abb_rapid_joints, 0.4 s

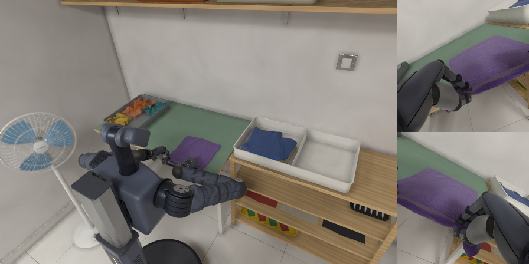R joints 62 25 -93 127 2 -91 102, 456 26 807, 33 24 -91, 94 0 34, 4, tips 15 29 126, 20 48 125, 4 48 125, -13 47 121, -28 49 110. L joints 16 63 -42 139 7 -59 76, 455 189 806, 34 -24 -91, -94 -1 -34, 0, tips 15 -34 125, 25 -48 125, 6 -50 125, -10 -43 56, -22 -42 51. Torso joints 581. Base. Camera -376 -684 1880, 64 47 -60, 53 -84 -9
T_ROB_R: MoveAbsJ [62.0,24.6,-93.0,126.9,2.3,-90.7,101.7], vmax, fine, tool0;
T_ROB_R: g_MoveTo 4.4;
T_ROB_R: Set_thumb [14.5,28.7,125.8];
T_ROB_R: Set_index [20.2,48.3,124.8];
T_ROB_R: Set_middle [3.7,48.0,125.4];
T_ROB_R: Set_ring [-12.9,47.4,121.5];
T_ROB_R: Set_little [-28.0,49.4,109.6];
T_ROB_L: MoveAbsJ [15.9,62.9,-42.3,138.8,6.7,-58.6,76.3], vmax, fine, tool0;
T_ROB_L: g_MoveTo 0.3;
T_ROB_L: Set_thumb [15.0,-33.9,125.3];
T_ROB_L: Set_index [25.0,-48.5,125.2];
T_ROB_L: Set_middle [6.4,-49.9,124.7];
T_ROB_L: Set_ring [-9.8,-43.0,56.4];
T_ROB_L: Set_little [-21.8,-41.9,51.5];
Set_torso [581.2];
Set_base [0.0,0.0,0.0];

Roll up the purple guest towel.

T_ROB_R: MoveAbsJ [64.1,25.2,-84.3,122.3,22.9,-86.9,96.5], vmax, fine, tool0;
T_ROB_R: g_MoveTo 0.0;
T_ROB_R: Set_thumb [17.0,49.5,119.4];
T_ROB_R: Set_index [19.7,39.4,121.1];
T_ROB_R: Set_middle [4.4,42.8,123.1];
T_ROB_R: Set_ring [-12.8,47.5,121.3];
T_ROB_R: Set_little [-27.9,49.7,109.6];
T_ROB_L: MoveAbsJ [28.8,60.0,-43.0,133.7,32.2,-68.1,67.2], vmax, fine, tool0;
T_ROB_L: g_MoveTo 0.0;
T_ROB_L: Set_thumb [17.0,-52.9,119.2];
T_ROB_L: Set_index [20.9,-39.9,122.3];
T_ROB_L: Set_middle [5.2,-44.0,122.0];
T_ROB_L: Set_ring [-9.9,-43.1,55.8];
T_ROB_L: Set_little [-21.4,-41.9,51.5];
Set_base [-0.1,0.0,0.0];
